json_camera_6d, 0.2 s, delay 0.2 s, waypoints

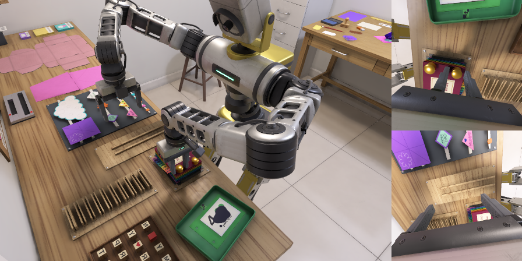R -244 -67 868, 0 73 68, 81 -40 43, 110. L -52 114 811, 0 73 68, -84 37 -39, 35. Base. Camera 697, 0 -73 -68
{"right": {"position": [-0.244, -0.067, 0.868], "rotation": [-0.589, -0.550, 0.592, 0.808, -0.404, 0.428], "gripper": 0.110}, "left": {"position": [-0.052, 0.114, 0.811], "rotation": [0.535, 0.572, -0.621, -0.845, 0.366, -0.390], "gripper": 0.035}, "base": [0.000, 0.000, 0.000]}

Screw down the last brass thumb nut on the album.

{"right": {"position": [-0.243, -0.067, 0.868], "rotation": [-0.587, -0.546, 0.598, 0.810, -0.402, 0.427], "gripper": 0.110}, "left": {"position": [-0.052, 0.114, 0.811], "rotation": [0.999, 0.020, -0.028, -0.034, 0.681, -0.731], "gripper": 0.035}, "base": [0.000, 0.000, 0.000]}
